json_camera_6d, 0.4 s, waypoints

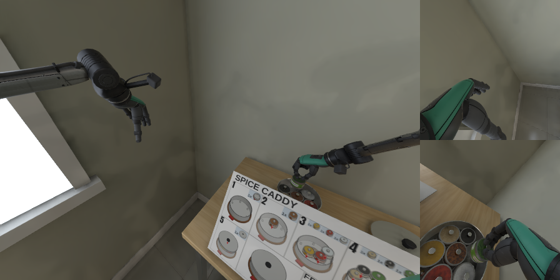R 407 164 631, -2 83 56, -68 -43 60, 5, tips 15 35 124, 23 54 125, 6 56 126, -10 42 60, -21 41 54. L -229 -35 481, 0 85 53, 15 52 -84, 96, tips 15 12 123, 21 -106 124, 4 -106 125, -13 -107 122, -28 -104 102. Base. Camera 1461, 0 -85 -53
{"right": {"position": [0.407, 0.164, 0.631], "rotation": [-0.737, 0.366, -0.569, -0.676, -0.427, 0.601], "gripper": 0.005, "thumb": [0.015, 0.035, 0.124], "index": [0.023, 0.054, 0.125], "middle": [0.006, 0.056, 0.126], "ring": [-0.010, 0.042, 0.060], "little": [-0.021, 0.041, 0.054]}, "left": {"position": [-0.229, -0.035, 0.481], "rotation": [0.989, -0.075, 0.126, 0.147, 0.520, -0.842], "gripper": 0.096, "thumb": [0.015, 0.012, 0.123], "index": [0.021, -0.106, 0.124], "middle": [0.004, -0.106, 0.125], "ring": [-0.013, -0.107, 0.122], "little": [-0.028, -0.104, 0.102]}, "base": [0.000, 0.000, 0.000]}

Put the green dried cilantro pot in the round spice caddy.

{"right": {"position": [0.408, 0.182, 0.644], "rotation": [-0.737, 0.357, -0.574, -0.676, -0.428, 0.600], "gripper": 0.000, "thumb": [0.015, 0.040, 0.123], "index": [0.023, 0.054, 0.126], "middle": [0.006, 0.052, 0.124], "ring": [-0.010, 0.041, 0.061], "little": [-0.021, 0.041, 0.054]}, "left": {"position": [-0.229, -0.035, 0.480], "rotation": [0.989, -0.075, 0.126, 0.146, 0.520, -0.842], "gripper": 0.096, "thumb": [0.015, 0.012, 0.123], "index": [0.021, -0.106, 0.124], "middle": [0.004, -0.106, 0.125], "ring": [-0.013, -0.107, 0.122], "little": [-0.028, -0.104, 0.102]}, "base": [0.000, 0.000, -0.001]}
